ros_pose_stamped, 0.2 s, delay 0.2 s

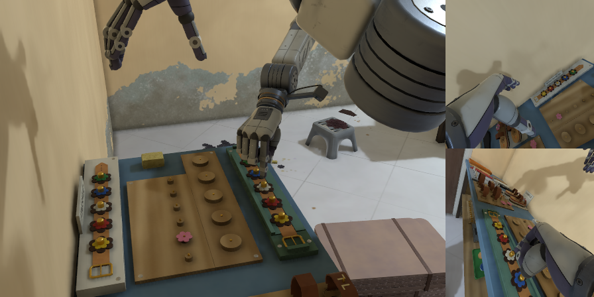R 417 -131 44, 11 32 -94, 55 77 33, 0, tips 21 44 80, 17 49 125, 6 44 75, -10 40 66, -22 39 60. L 611 28 355, 0 0 -100, -100 0 0, 96, tips 15 12 123, 21 -106 124, 4 -106 125, -13 -107 122, -28 -104 102. Base. Camera 608 659 546, -12 -87 -48, -99 14 -1
right_pose: {position: {x: 0.4167, y: -0.1307, z: 0.0439}, orientation: {x: 0.295, y: 0.939, z: 0.174, w: 0.006}}
right_gripper: {position: 0.0000}
right_thumb: {thumb_x: 0.0210, thumb_y: 0.0442, thumb_z: 0.0802}
right_index: {index_x: 0.0170, index_y: 0.0487, index_z: 0.1248}
right_middle: {middle_x: 0.0061, middle_y: 0.0438, middle_z: 0.0746}
right_ring: {ring_x: -0.0101, ring_y: 0.0399, ring_z: 0.0664}
right_little: {little_x: -0.0225, little_y: 0.0388, little_z: 0.0599}
left_pose: {position: {x: 0.6114, y: 0.0277, z: 0.3553}, orientation: {x: 0.707, y: -0.707, z: 0.000, w: 0.000}}
left_gripper: {position: 0.0960}
left_thumb: {thumb_x: 0.0151, thumb_y: 0.0120, thumb_z: 0.1231}
left_index: {index_x: 0.0211, index_y: -0.1057, index_z: 0.1242}
left_middle: {middle_x: 0.0040, middle_y: -0.1062, middle_z: 0.1253}
left_ring: {ring_x: -0.0125, ring_y: -0.1069, ring_z: 0.1216}
left_little: {little_x: -0.0281, little_y: -0.1044, little_z: 0.1022}
base: {forward: 0.0000, left: 0.0000, turn_left: 0.000}

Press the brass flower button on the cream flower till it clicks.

right_pose: {position: {x: 0.4164, y: -0.1263, z: 0.0353}, orientation: {x: 0.295, y: 0.939, z: 0.175, w: 0.006}}
right_thumb: {thumb_x: 0.0215, thumb_y: 0.0441, thumb_z: 0.0801}
right_index: {index_x: 0.0169, index_y: 0.0485, index_z: 0.1251}
right_middle: {middle_x: 0.0061, middle_y: 0.0438, middle_z: 0.0745}
right_ring: {ring_x: -0.0102, ring_y: 0.0399, ring_z: 0.0666}
right_little: {little_x: -0.0224, little_y: 0.0388, little_z: 0.0598}
left_pose: {position: {x: 0.6114, y: 0.0275, z: 0.3549}, orientation: {x: 0.707, y: -0.707, z: 0.000, w: 0.000}}
base: {forward: 0.0001, left: 0.0000, turn_left: 0.000}
